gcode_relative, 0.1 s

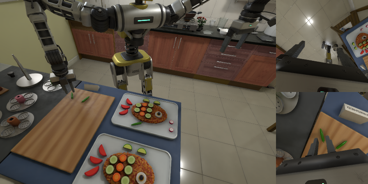R 142 -470 858, 1 0 -100, 1 100 0, 25. L 439 322 1122, 0 0 -100, 0 -100 0, 110. Base. Camera 776 -356 1357, -65 34 -68, 42 90 5

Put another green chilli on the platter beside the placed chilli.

T1 G91 G1 X0.0 Y0.0 Z-10.0
